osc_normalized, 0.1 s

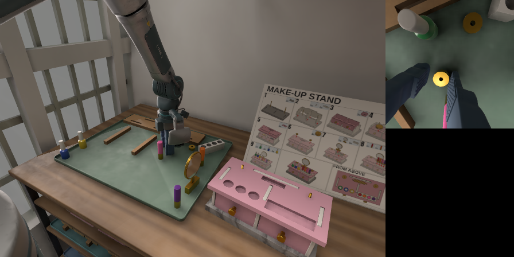R 629 21 20, 0 0 -100, -55 -83 0, 34. Base. Camera 111 -376 483, 75 44 -49, 52 -85 4

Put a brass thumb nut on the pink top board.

[-0.001, 0.004, -0.008, 0.000, 0.000, 0.000, 0.24, 0.000, 0.000, 0.000]
